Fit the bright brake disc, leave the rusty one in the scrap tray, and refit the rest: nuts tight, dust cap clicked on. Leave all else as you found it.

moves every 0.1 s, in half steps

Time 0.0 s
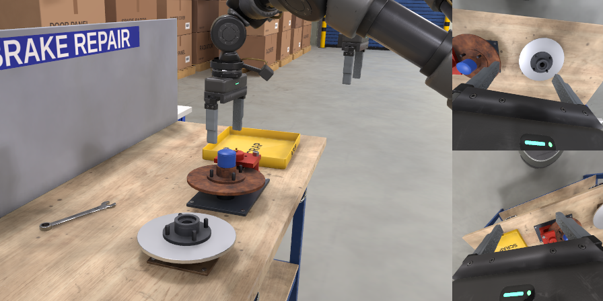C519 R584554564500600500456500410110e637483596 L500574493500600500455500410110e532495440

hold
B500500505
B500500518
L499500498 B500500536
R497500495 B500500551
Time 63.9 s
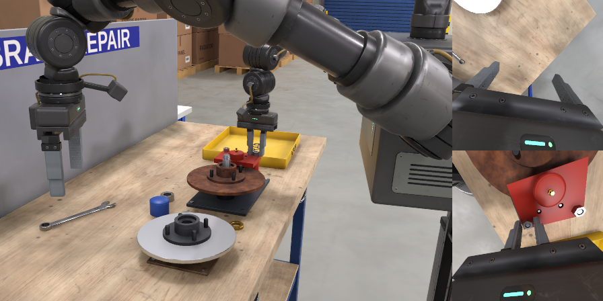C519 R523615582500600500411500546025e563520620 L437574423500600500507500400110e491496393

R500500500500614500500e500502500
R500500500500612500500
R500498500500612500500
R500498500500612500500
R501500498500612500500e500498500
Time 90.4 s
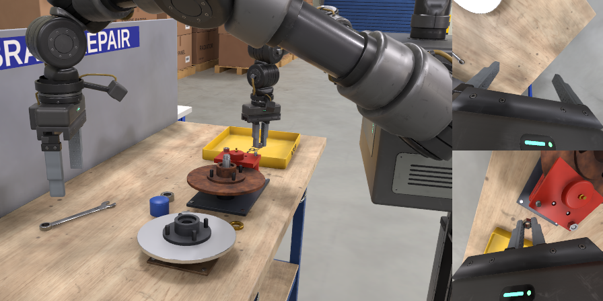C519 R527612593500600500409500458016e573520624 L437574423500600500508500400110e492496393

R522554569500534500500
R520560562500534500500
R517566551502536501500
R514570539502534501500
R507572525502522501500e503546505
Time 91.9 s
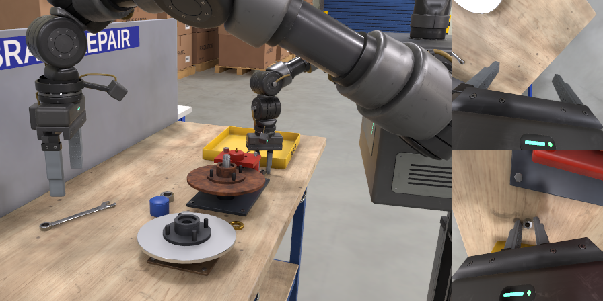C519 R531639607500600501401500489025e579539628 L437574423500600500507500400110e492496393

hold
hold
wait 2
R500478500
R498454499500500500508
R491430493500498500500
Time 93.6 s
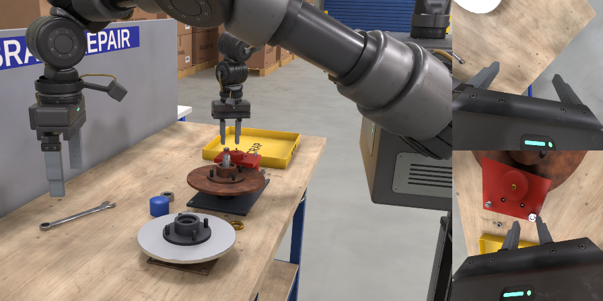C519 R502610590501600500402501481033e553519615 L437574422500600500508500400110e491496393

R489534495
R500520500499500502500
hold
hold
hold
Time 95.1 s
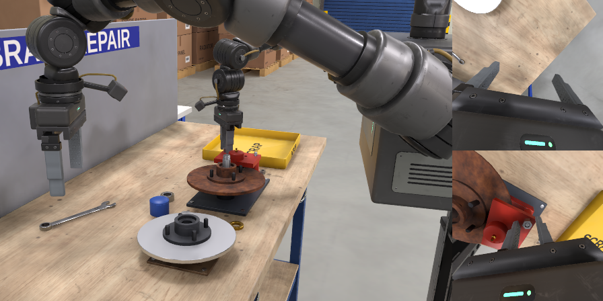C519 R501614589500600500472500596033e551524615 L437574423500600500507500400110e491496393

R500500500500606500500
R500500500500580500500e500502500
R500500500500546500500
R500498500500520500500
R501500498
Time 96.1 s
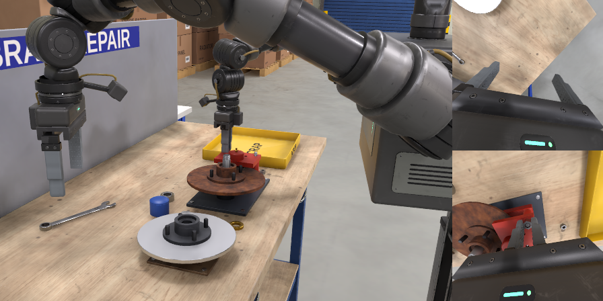C519 R501615589500600500531500595016e551525616 L437574423500600500508500400110e492496393

hold
hold
R500500500500456500500
R500500500500412500500
R500500500500390500500
R500500500500390500500e497486495
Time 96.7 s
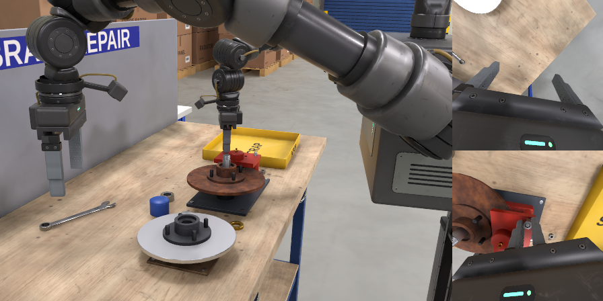C519 R501615589500600500483500599016e551524615 L437574423500600500507500400110e491496393

R500500500500390500500
R500500500500388500500
R500500500500388500500
R500500500500388500500
R500500500500390500500e497484495
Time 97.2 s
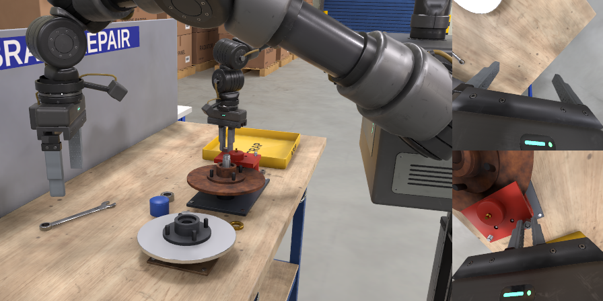C519 R501614589500600500413500549016e551522614 L437574423500600500507500400110e492496393

R500500500500388500500
R500500500500388500500
R500500500500396500510
R500500500500432500509
hold
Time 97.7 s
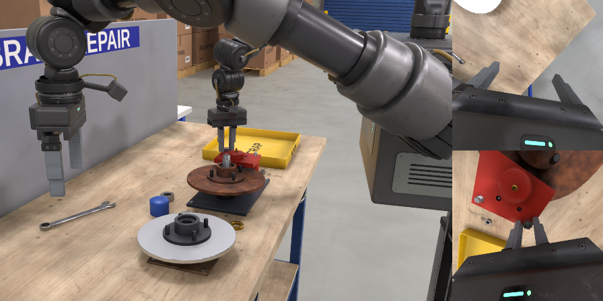C519 R501614589500600500410500456026e550519613 L437574423500600500507500400110e491496393

R500500500500496500500
hold
hold
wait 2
R500500500500544500500e500500500
R500500500500590500500
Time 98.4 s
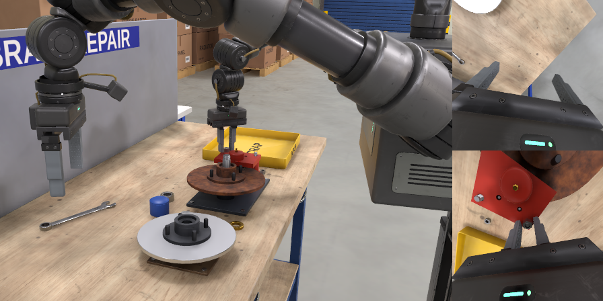C519 R501615589500600500407500464025e550519613 L437574423500600500508500400110e492496393

R500500500500612500500
R502500501500612500500
R502500501500612500500e505508506
R500500500500612500500
R501498498500614500500
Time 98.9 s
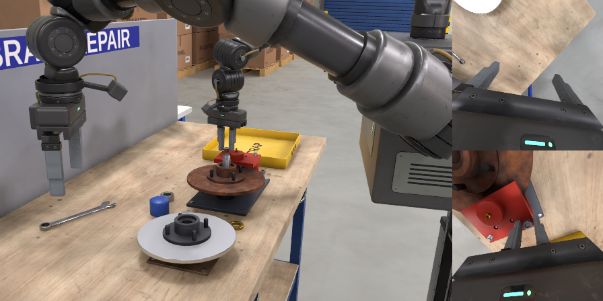C519 R501615589500600500419500558025e551522614 L437574423500600500507500400110e491496393

R501500498500612500500
R500500500500612500500
R499500502502612501500e501508502
R500500500502612501500
R501500498500612500500e502496501
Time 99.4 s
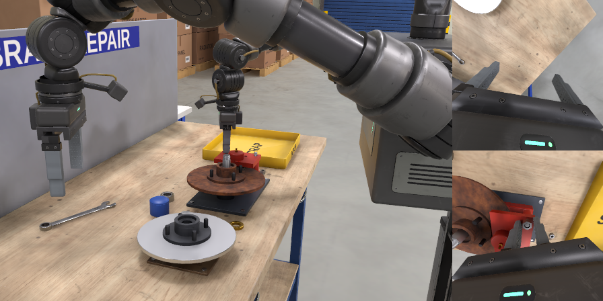C519 R500615589500600500505500600025e551525615 L437574423500600500507500400110e491496393

R502500499500612500500e501488498
R500498500500612500500
R500498500500614500500
R500500500500614500500e501506502
R500500500500612500500e499492498
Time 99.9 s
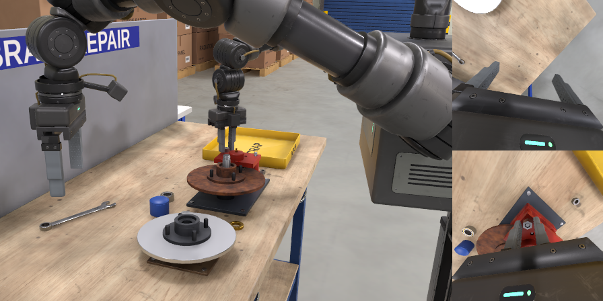C519 R501614589500600500587500550025e551525615 L437574423500600500507500400110e492496393

R500500500500614500500
R501500498500612500500
R500500500500614500500e501506502
R500500500500612500500e499490498
R500500500500612500500
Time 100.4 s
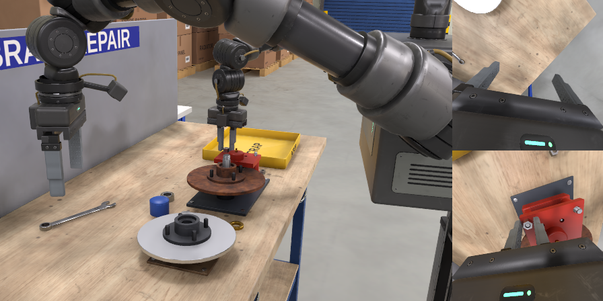C519 R500615589500600500588500453025e551524615 L437574423500600500508500400110e492496393

R502500499500612500500e500500500
R500500500500612500500
R500498500500612500500e497496497
R500500500498608499500e499492498
R500498500498582499500
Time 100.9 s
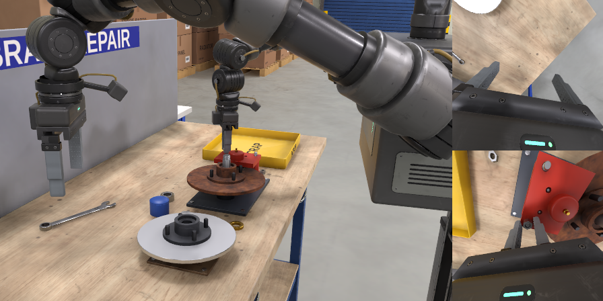C519 R501615589500600500510500400025e551524615 L437574423500600500507500400110e491496393

R502496501500552500500
R502498501500524500500
hold
R500500500
R500498500500500500475
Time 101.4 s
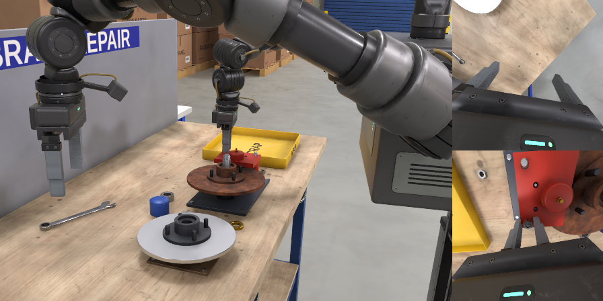C519 R501614589500600500486500401025e551524615 L437574423500600500507500400110e491496393

hold
R500500500
hold
hold
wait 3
R500500500500454500500
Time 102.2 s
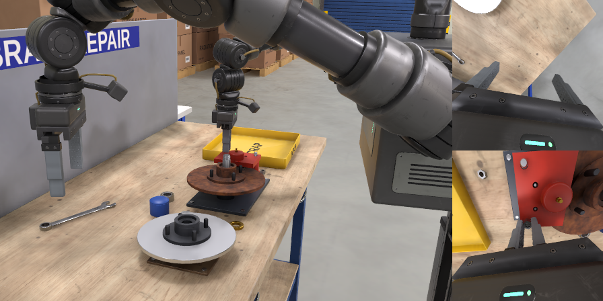C519 R501614589500600500486500401016e551524615 L437574422500600500508500400110e492496393

R500500500500408500500e495490494
R500500500500386500500
R500500500500384500500e497484495
R500500500500384500500
R500502500500384500500
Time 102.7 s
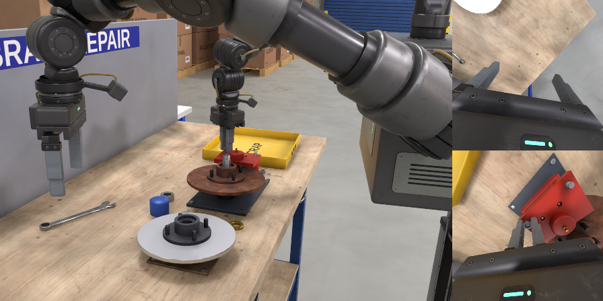C519 R501614589501600500570500429016e551521614 L437574423500600500507500400110e492496393

R500502500499384502500e499486496
R500502500499384502500
R500502500500384500500
R500502500500384500500e501506502
R500502500500384500500
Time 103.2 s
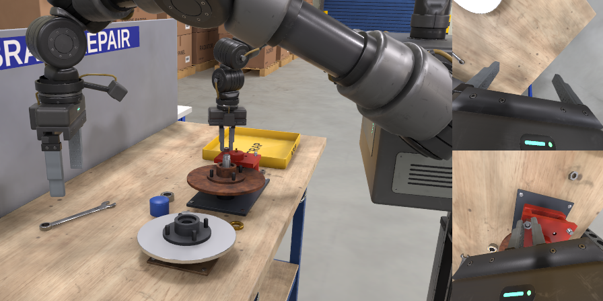C519 R501614589500600500599500514016e550519613 L437574423500600500507500400110e492496393

R500502500500384500500
R500502500500382500500
R500502500500384500500e505506506
R502502501500384500500
R502502501500384500500
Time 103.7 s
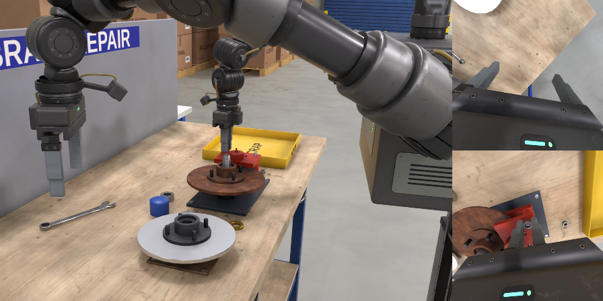C519 R500614589500600500529500596016e550519614 L437574423500600500508500400110e492496393

R502502501500384500500
R502502501500386500500e501504502
R502502501500386500500
R502502501500384500500
R502502501500382500500e503504503
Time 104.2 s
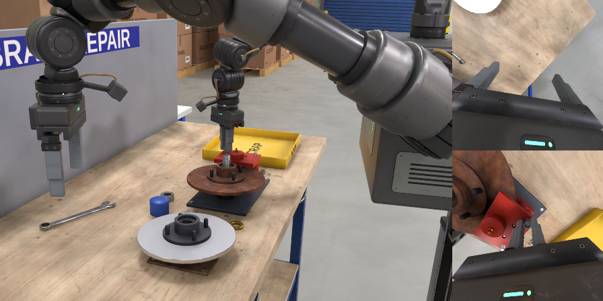C519 R500614589500600500442500581016e550519613 L437574423500600500508500400110e491496393

R502502501500384500500
R502502501500384500500
R502502501500384500500
R500502500500382500500
R500504500500392500510
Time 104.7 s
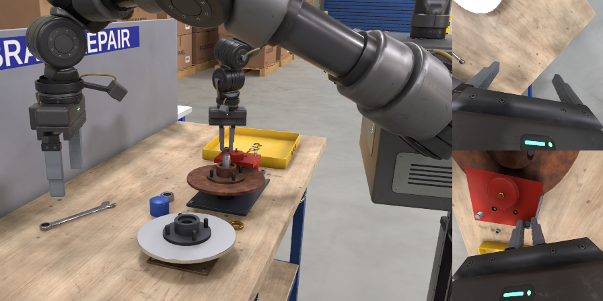C519 R501614589500600500402500480016e550518613 L437574423500600500508500400110e491496393

R500504500500430500509e497490495
hold
hold
R500498500500500500500
hold
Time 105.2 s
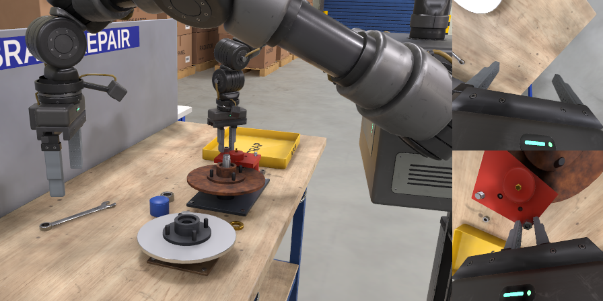C519 R501615589500600500413500452025e550517613 L437574423500600500507500400110e492496393

hold
hold
R499500502500544500500
R500500500500588500500
R500500500500610500500
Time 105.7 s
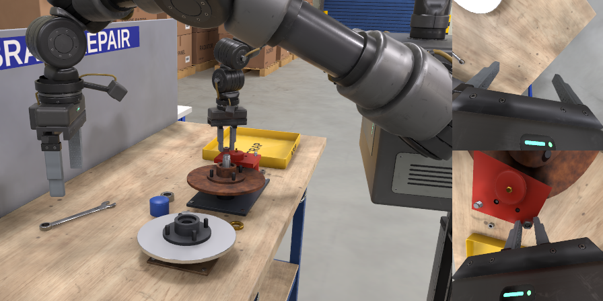C519 R501614589500600500402500479025e550518613 L437574423500600500507500400110e492496393

R502500501500612500500
R500500500500614500500e499508502
R500500500500612500500
R498498499500612500500
R500500500500610500500
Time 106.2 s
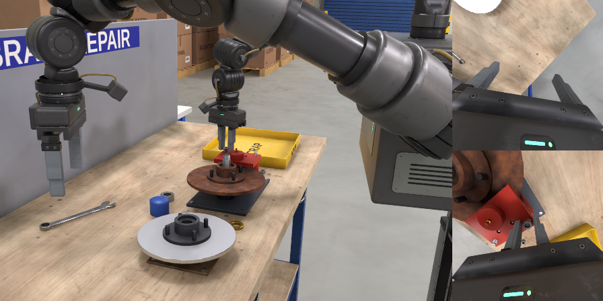C519 R500614589500600500429500571025e551521614 L437574423500600500508500400110e491496393

R502500501500612500500
R502500501500612500500e501510502
R502500501500612500500
R501500498500612500500
R501500498500612500500e501508502
